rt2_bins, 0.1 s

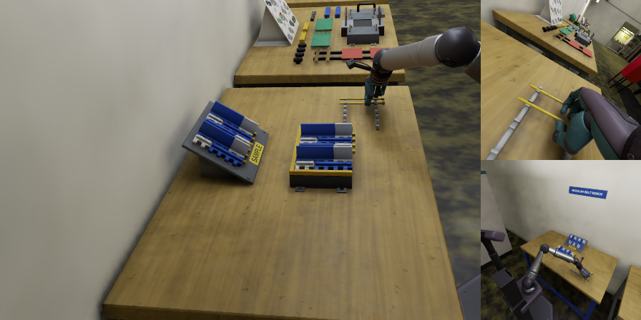R 551 -367 20, 18 -5 -98, -1 -100 5, 5, tips 17 33 106, 18 61 107, 7 44 74, -10 40 66, -22 39 59. Base. Camera 595 1514 766, 20 -87 -45, -98 -18 -8

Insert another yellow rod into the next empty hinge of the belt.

0 128 128 128 128 128 128 242 128 128 128 128 128 128 128 128 128 128 128 128 128 128 128 128 128 128
